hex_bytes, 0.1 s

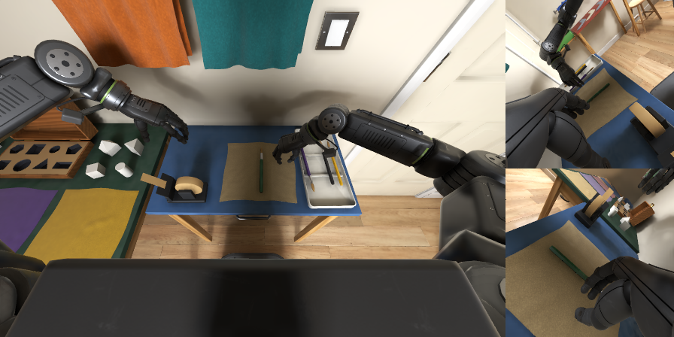R 110 475 328, 0 100 1, -100 0 3, 18, tips 12 24 105, 20 55 105, 5 55 105, -8 34 55, -18 33 50. L -229 335 298, 0 100 0, -100 0 0, 81, tips 13 10 103, 18 -89 104, 3 -90 105, -11 -90 102, -24 -88 86. Base. Head 0 58. Camera 1336, 0 85 53, 100 0 0

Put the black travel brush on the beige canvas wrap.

7DD70C8007FB7FB7F1C4E800800800800800800800800800800800800800800800800800800800800800000800800800800800800800800800800800800800800800800800800800800
